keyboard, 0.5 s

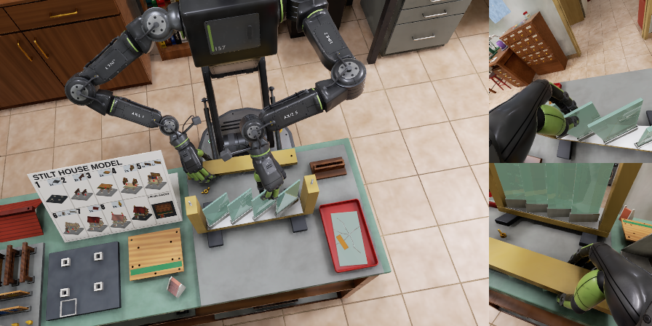R -203 1305 606, 51 86 3, 14 -5 -99, 51, tips 15 13 124, 21 80 125, 4 80 126, -13 78 122, -28 79 109. L -11 1124 434, -13 98 -14, -60 4 80, 0, tips 15 -40 125, 24 -55 125, 6 -54 125, -10 -43 56, -22 -41 51. Base. Camera 2107, -6 90 43, 100 6 0

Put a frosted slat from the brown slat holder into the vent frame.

R> x15 L> r3 z22 thumb -2 27 5 index 2 -20 3 middle 1 -18 4 ring 0 2 4 little -1 1 3
